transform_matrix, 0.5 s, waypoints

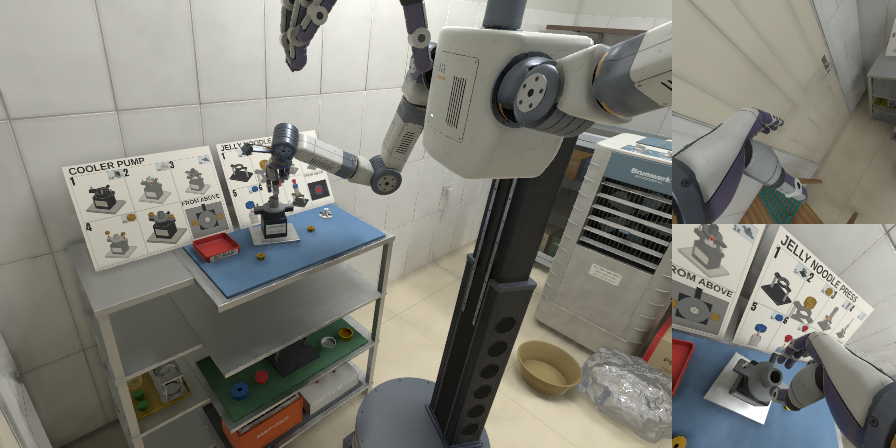R 460 -392 175, -1 0 -100, 10 -100 0, 36, tips 15 21 124, 24 72 125, 6 72 125, -10 40 66, -21 39 59. L 442 400 646, 0 0 -100, -100 0 0, 96, tips 15 12 123, 21 -106 124, 4 -106 125, -13 -107 122, -28 -104 102. Camera 548 763 676, -22 -86 -47, -97 22 6
right matrix: 0.995 0.097 -0.005 0.460 0.097 -0.995 -0.003 -0.392 -0.005 0.002 -1.000 0.175; gripper: 0.036; thumb: 0.015 0.021 0.124; index: 0.024 0.072 0.125; middle: 0.006 0.072 0.125; ring: -0.010 0.040 0.066; little: -0.021 0.039 0.059
left matrix: 0.000 -1.000 0.000 0.442 -1.000 0.000 0.000 0.400 0.000 0.000 -1.000 0.646; gripper: 0.096; thumb: 0.015 0.012 0.123; index: 0.021 -0.106 0.124; middle: 0.004 -0.106 0.125; ring: -0.013 -0.107 0.122; little: -0.028 -0.104 0.102

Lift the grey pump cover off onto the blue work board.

right matrix: 0.995 0.097 -0.005 0.461 0.097 -0.995 -0.004 -0.393 -0.005 0.004 -1.000 0.152; thumb: 0.015 0.022 0.124; index: 0.023 0.072 0.125; little: -0.021 0.039 0.060
left matrix: 0.001 -1.000 0.000 0.442 -1.000 -0.001 0.000 0.400 0.000 0.000 -1.000 0.646
